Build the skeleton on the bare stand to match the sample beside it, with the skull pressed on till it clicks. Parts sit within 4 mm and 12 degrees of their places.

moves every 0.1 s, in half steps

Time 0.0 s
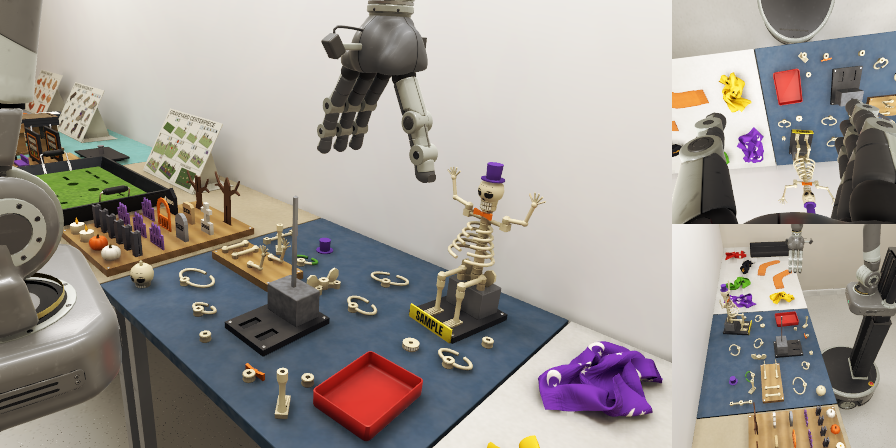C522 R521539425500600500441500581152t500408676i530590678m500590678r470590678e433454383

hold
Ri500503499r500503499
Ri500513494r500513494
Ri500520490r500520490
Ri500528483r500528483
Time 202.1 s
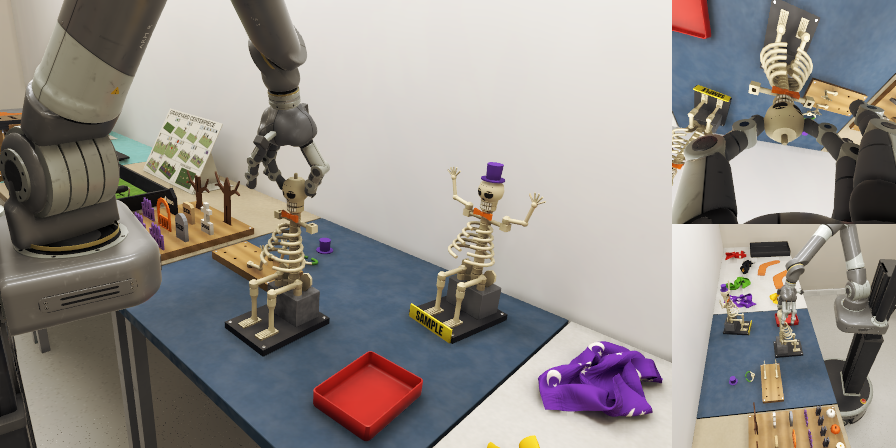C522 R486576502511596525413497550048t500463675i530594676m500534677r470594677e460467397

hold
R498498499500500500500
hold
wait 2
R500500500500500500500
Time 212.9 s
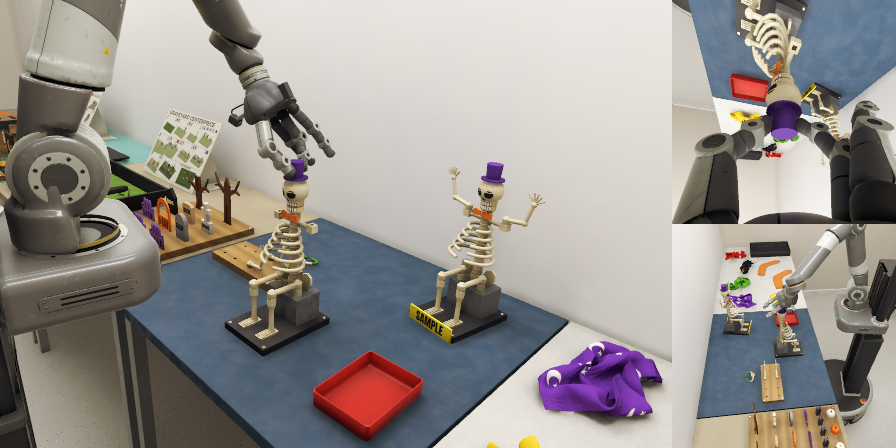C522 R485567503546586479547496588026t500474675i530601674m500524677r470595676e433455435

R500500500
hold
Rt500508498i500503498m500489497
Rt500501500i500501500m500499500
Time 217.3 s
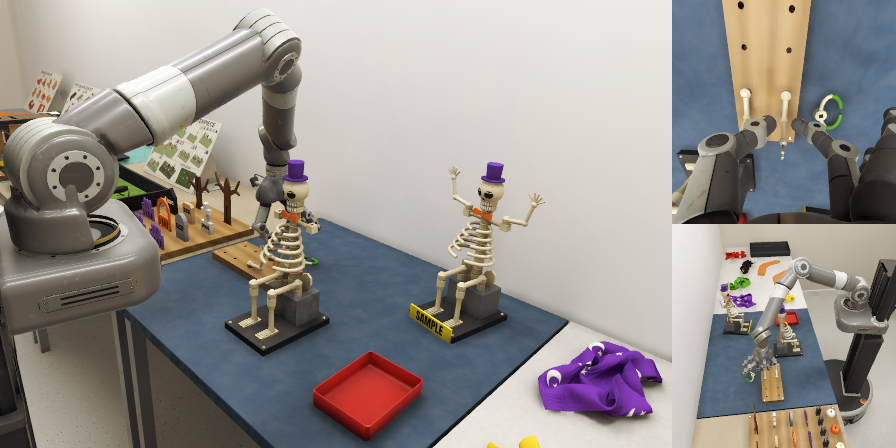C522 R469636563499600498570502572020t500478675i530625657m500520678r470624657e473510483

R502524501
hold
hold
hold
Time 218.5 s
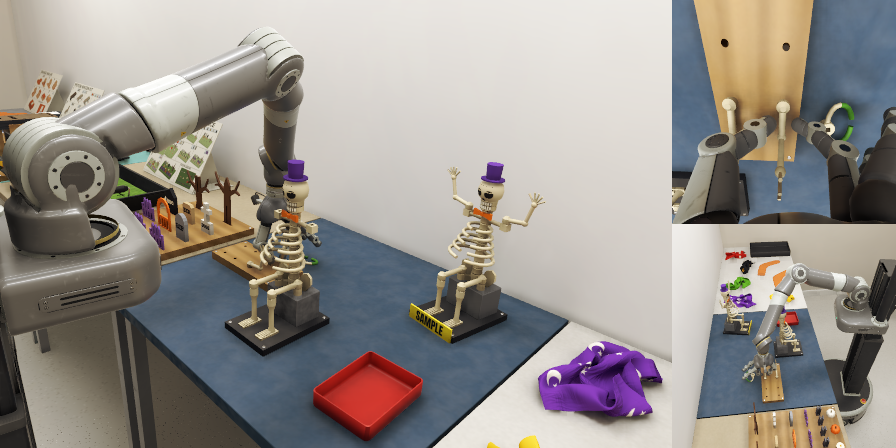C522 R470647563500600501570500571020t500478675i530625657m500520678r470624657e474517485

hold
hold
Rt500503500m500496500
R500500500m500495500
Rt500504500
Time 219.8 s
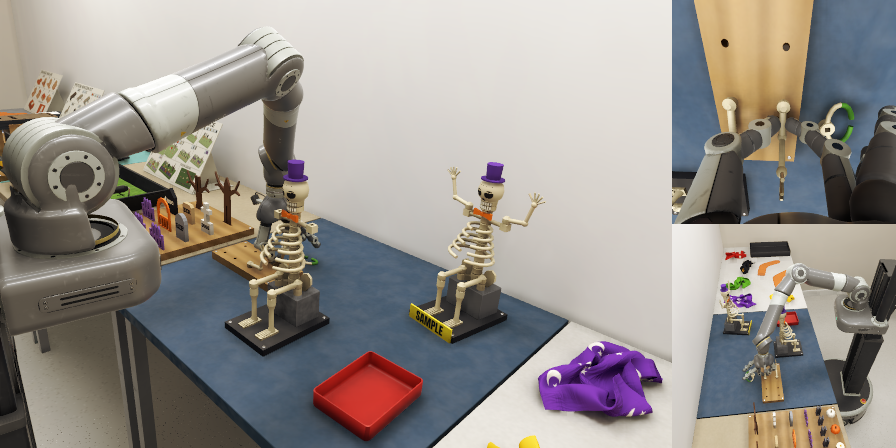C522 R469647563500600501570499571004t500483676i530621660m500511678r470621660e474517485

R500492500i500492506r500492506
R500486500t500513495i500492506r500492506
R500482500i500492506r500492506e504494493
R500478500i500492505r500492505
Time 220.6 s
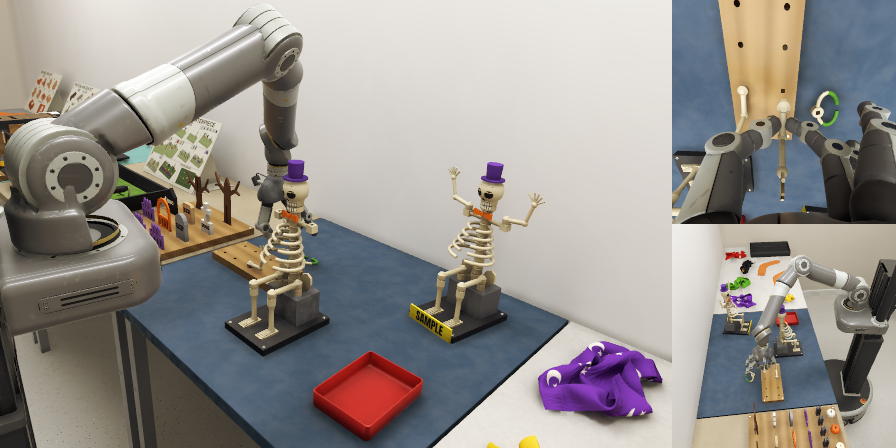C522 R471630562500600502570499571003t500484675i530602673m500511677r470602674e474508480

R525398475498500499500e501438455
R536400463i500496502r500498501e505442448
R547408455497500501500e504444441
R556416446i500497501r500497501e504448438
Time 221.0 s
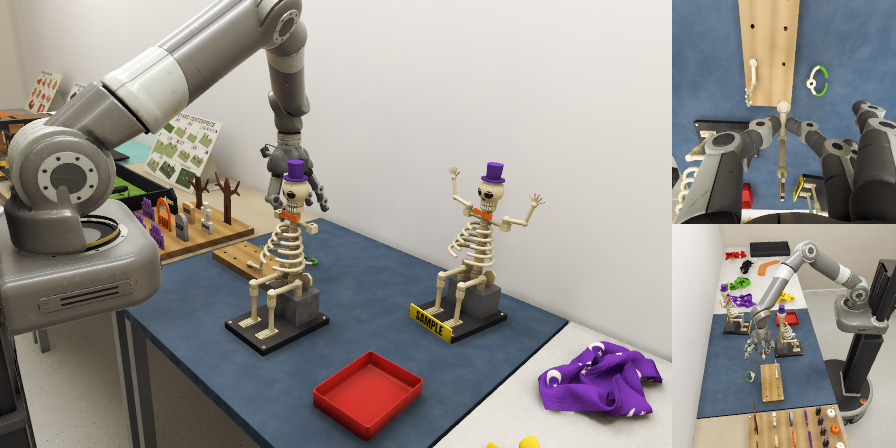C522 R479609554501600501570499571003t500484675i530597675m500511677r470599675e474494468

R563424438496500500500e505452437
R567432434e505458437
R571440431i500499500r500497501e502462437
R572444430498500499500e501466439
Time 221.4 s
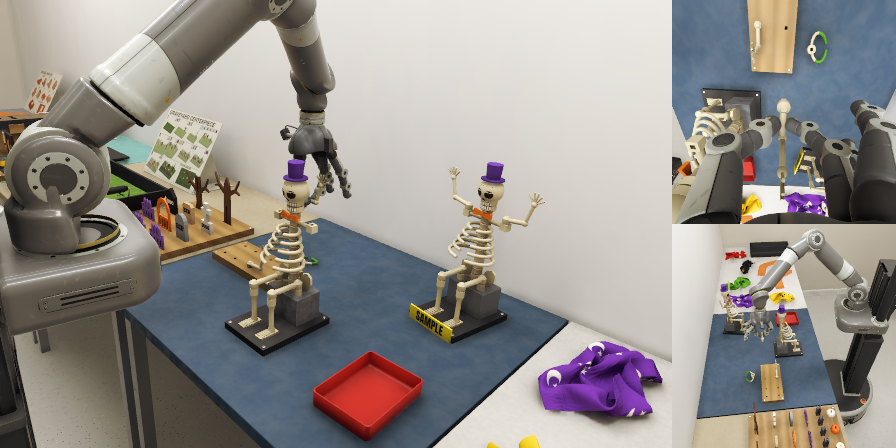C522 R494594539501600500570499571003t500484675i530595676m500511677r470596676e474483453

R570444429496500498500e498468440
R568444425e495470443
R563446420e488470441
R553446415e479466441
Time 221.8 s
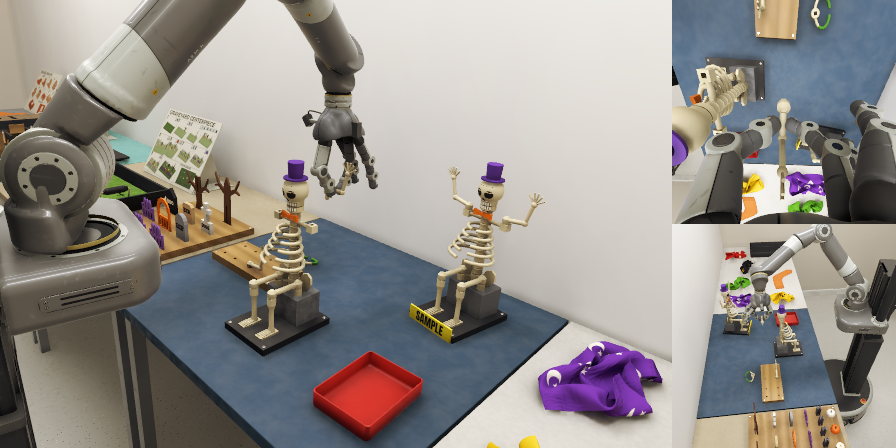C522 R509582521502600499570499571003t500484675i530595676m500511677r470595676e473476439

R532452406496502500500e468460437
R511460399e454456437
R478478402498500499500e437452439
R450496407e425452449
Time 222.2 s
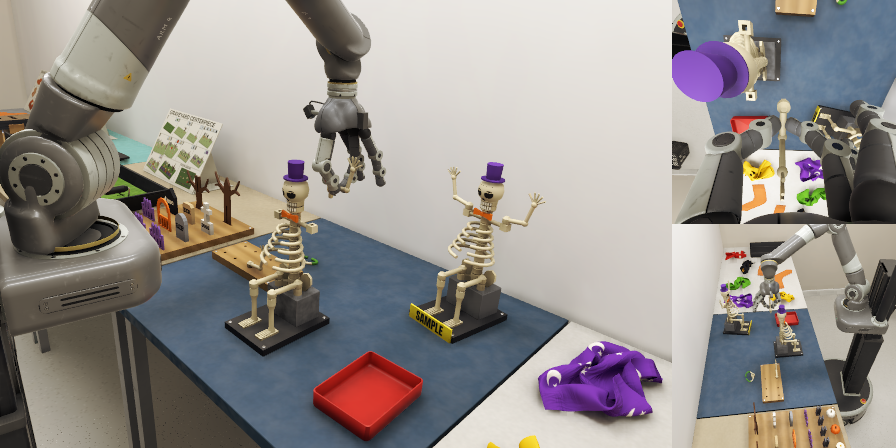C522 R508575499503600498570499571003t500484675i530595676m500511677r470595676e462466425

R448514424e437464466
R458530443497500501500e460478481
R478538470
R494536490
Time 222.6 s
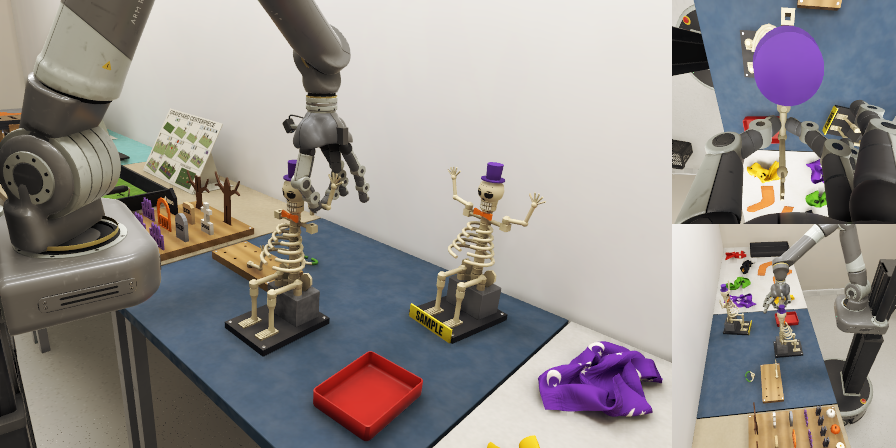C522 R500581489503600497570499571003t500484675i530595676m500511677r470595676e452460420

R500522500
R500508500
hold
hold
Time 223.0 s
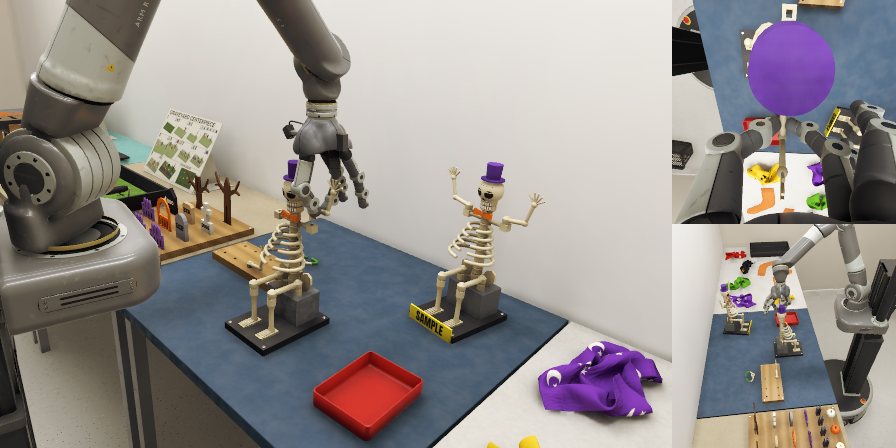C522 R500583489503600497570500571003t500484675i530595676m500511677r470595676e454461420

hold
R500502500503498499500
R501506498505496498500
R501506498
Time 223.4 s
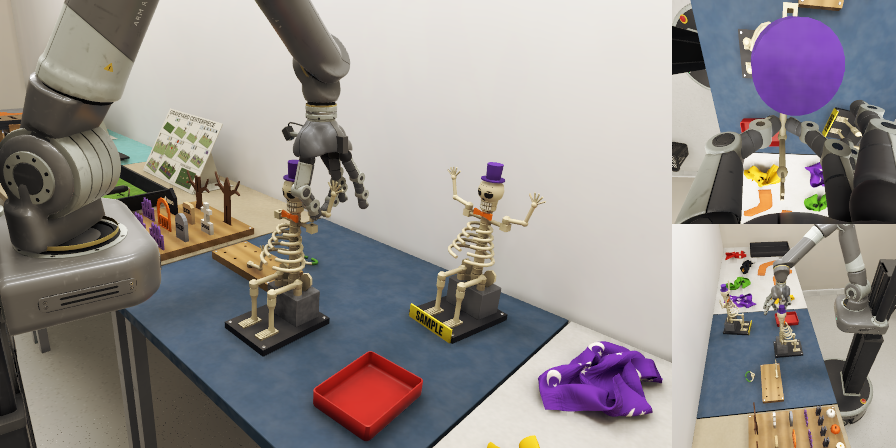C522 R500584489504600499569498572003t500484675i530595676m500511677r470595676e454461419

R500506500503498499500
R500508500
R500508500
R500510500
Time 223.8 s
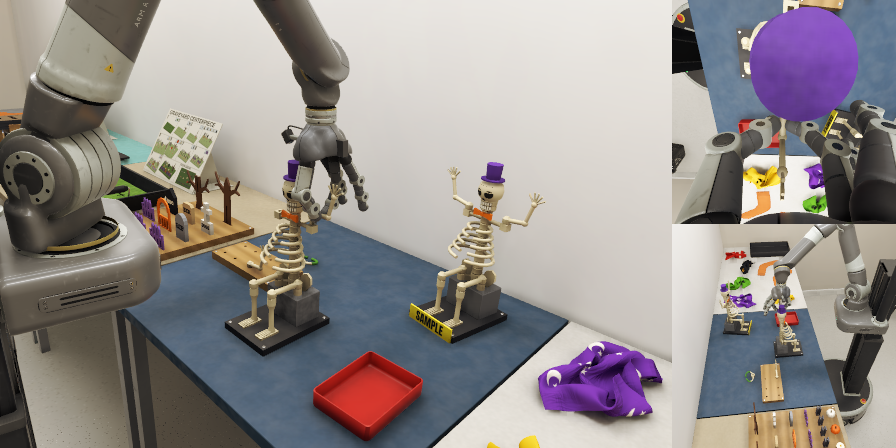C522 R500586489504600500569497573003t500484675i530595676m500511677r470595676e454461419

R500510500
R500510500
R500510500
R500510500
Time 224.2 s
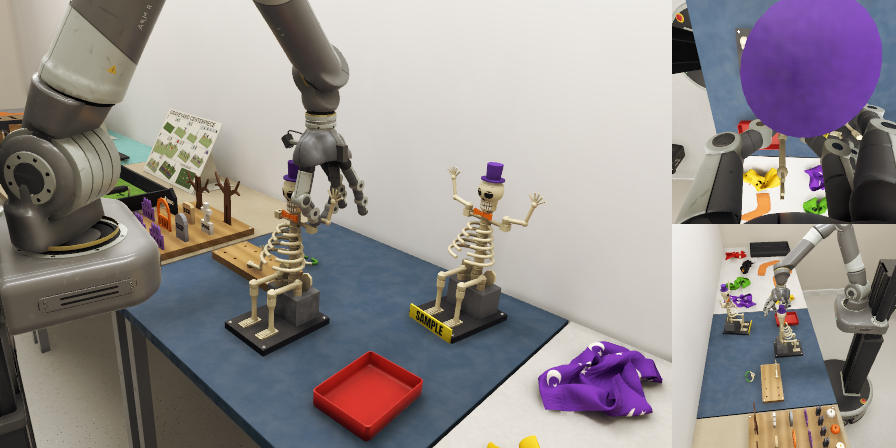C522 R500588489504600500569497573003t500484675i530595676m500511677r470595676e456462420

R500508500
R500504500
R500502500
hold
hold
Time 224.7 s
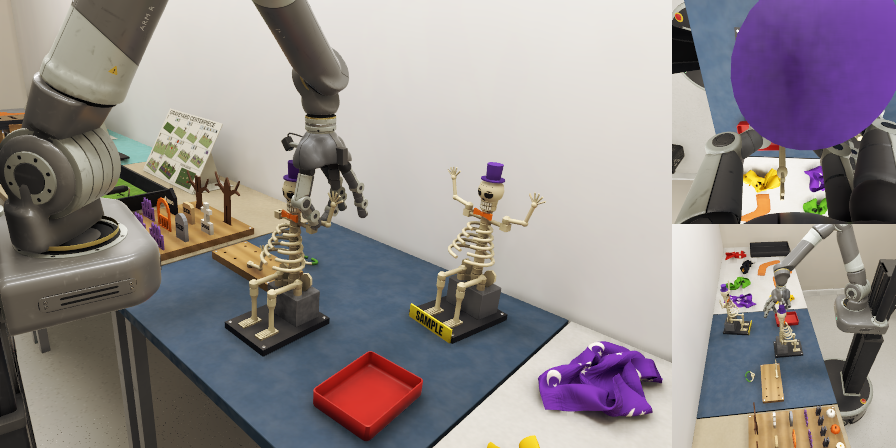C522 R500589489504600500569497573004t500484675i530595676m500511677r470595676e457462420

Rt500509496m500485493
Rt500503499m500495498
Rt500499500m500501500
Rt500498500m500502500
Rt500497500m500503500
Rt500496500m500504500
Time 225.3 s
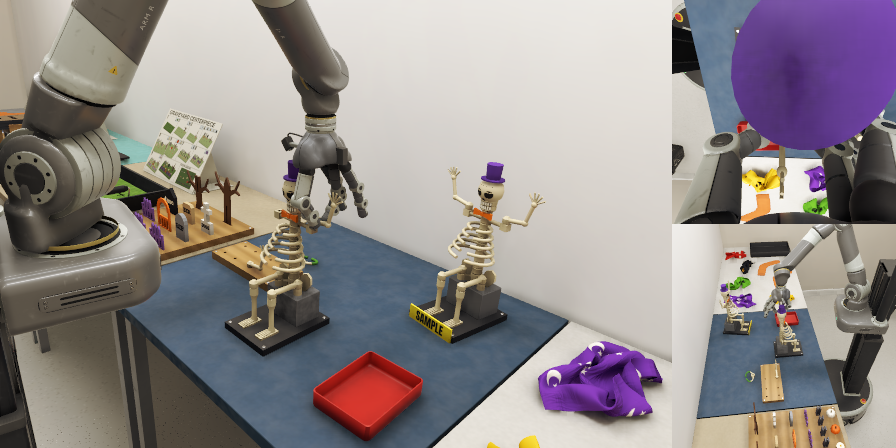C522 R500589489504600500569497573010t500481676i530595676m500514678r470595676e457462420

Rt500494500i500514493m500506500r500514492
Rt500497500i500517491r500520489
Rt500498500i500520488m500504500r500520488
Ri500516489r500517488
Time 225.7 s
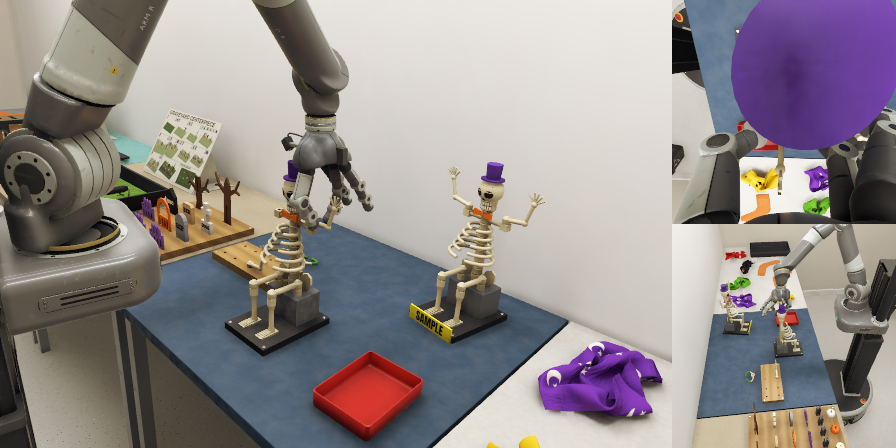C522 R500589489504600500569497573019t500478676i530614666m500520678r470614665e457462420

Ri500513490r500511491
hold
R500494500r500504497
R500474500i500502498
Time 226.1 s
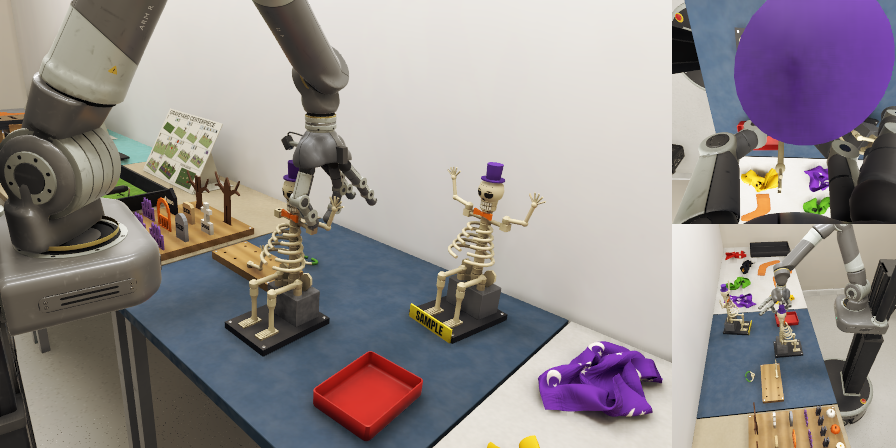C522 R500589489504600500569497573020t500477676i530623658m500520678r470624658e456462420

R501450503
R502424508
R505406521e463486496
R516412547499502502500
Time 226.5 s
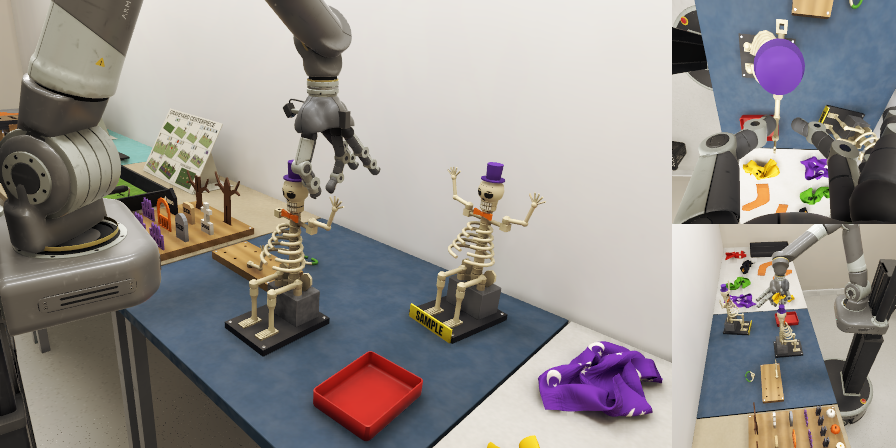C522 R501570492505600501569496573020t500477676i530624657m500520678r470625657e448458419

R525432572
R530474596
R526512607499500502500
R505540609499500502500
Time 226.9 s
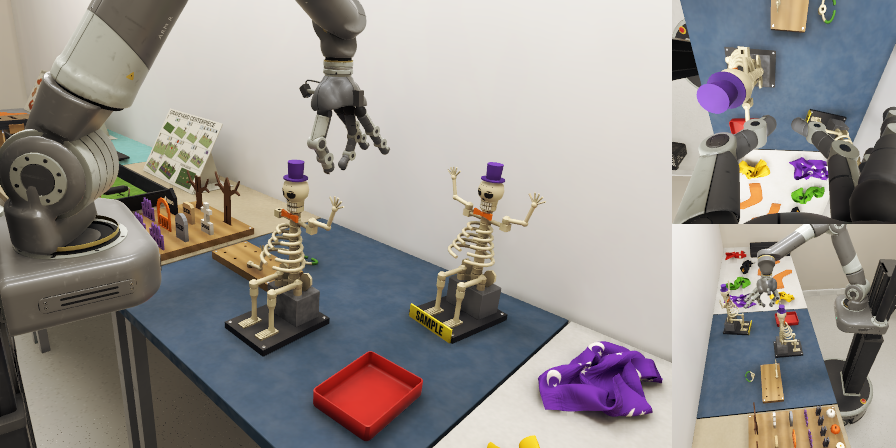C522 R507567513503600500569498572020t500477676i530624657m500521678r470625657e461465428

R481552603
R453558591502500501500e536540565
R433560578e523532555
R420560564e507522549
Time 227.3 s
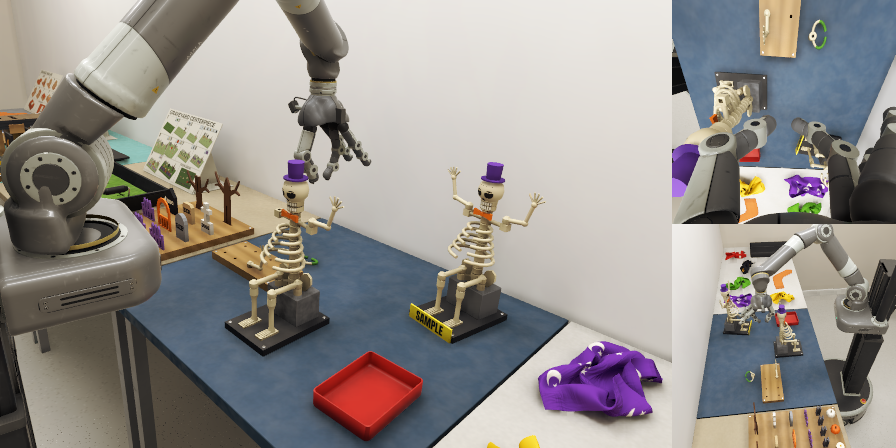C522 R496579533501600499570500572020t500477676i530624657m500521678r470625657e470475442

R410558554501502498500e498518546
R405558546502502501500e495518547
R405562542e495518547
R412570537
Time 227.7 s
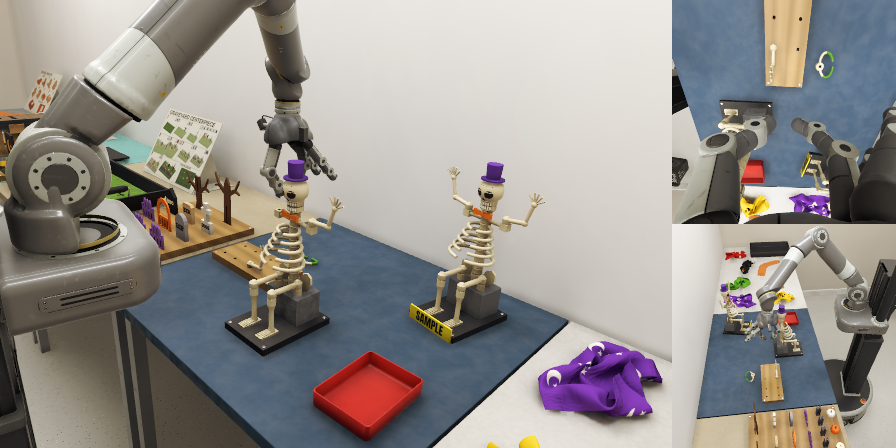C522 R475593543501600499570500571020t500477676i530624657m500521678r470625657e469479454

R420578534502500501500
R429588530
R441598525
R457604518502500501500e512554554
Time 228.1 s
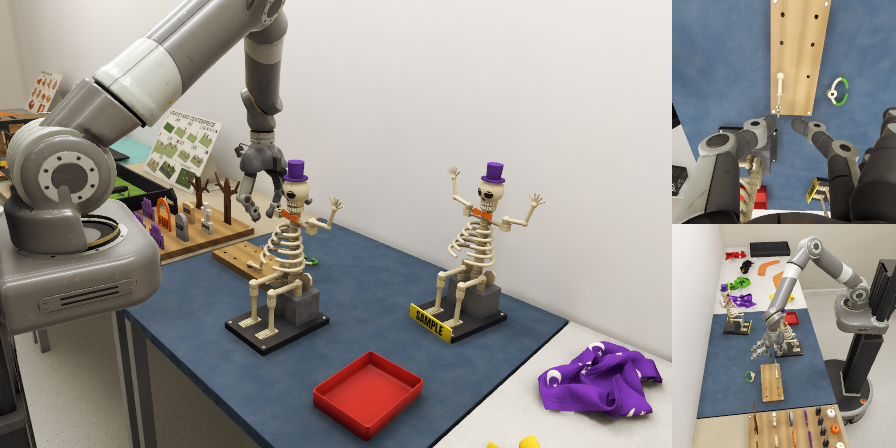C522 R461613550500600499571500571020t500477676i530624657m500521678r470625657e469487467

R469608511e515560549
R483600507
R492586502
R497564501
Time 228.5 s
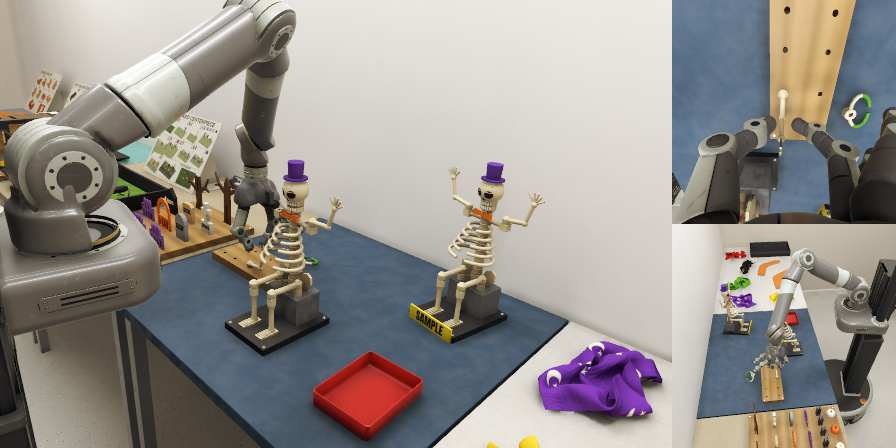C522 R457632551500600499571500571020t500477676i530624657m500521678r470625657e471500477

R500546500
R503522499
R500506500
hold
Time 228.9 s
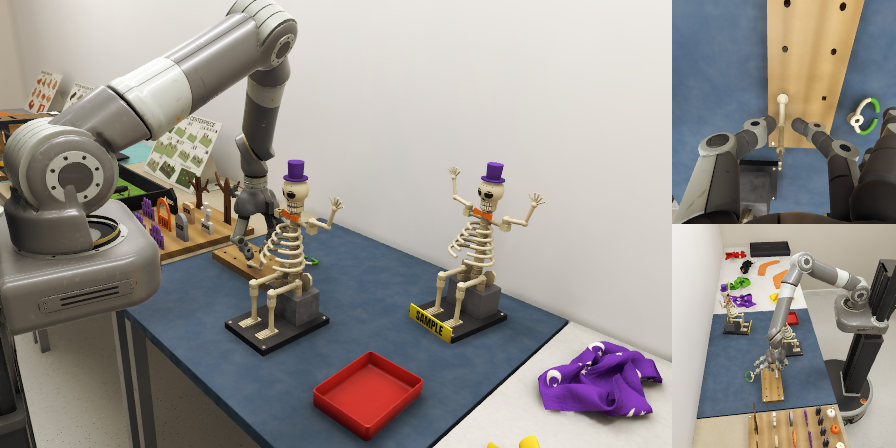C522 R457639551500600500571500571020t500477676i530624657m500521678r470625657e472503479

hold
R501512498
R499526497
R498532499
